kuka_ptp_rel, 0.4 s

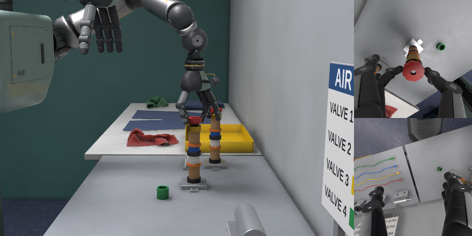R joints -21 146 52 110 -82 53 61, 434 -220 437, 0 0 -100, 0 100 0, 126, tips 0 -75 145, 23 74 147, 0 74 147, -23 74 147. L joints 123 18 -130 88 -62 32 -153, 591 141 217, 0 0 -100, -65 -76 0, 43, tips 0 32 144, 23 -77 145, 0 -29 146, -23 -80 145. Torso joints 706. Base. Camera 800 -1116 445, -20 96 -18, 98 21 0

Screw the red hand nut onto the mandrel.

L: PTP_REL {A1 -3.34, A2 2.38, A3 6.27, A4 -0.75, A5 -6.01, A6 -3.70, A7 32.34}
L: GRIP(56.9)
L: SET_thumb({thumb_x 0.0, thumb_y 7.9, thumb_z 0.1})
L: SET_index({index_x 0.0, index_y -20.4, index_z -12.6})
L: SET_middle({middle_x 0.0, middle_y -6.3, middle_z 0.0})
L: SET_ring({ring_x 0.0, ring_y -17.6, ring_z -11.6})
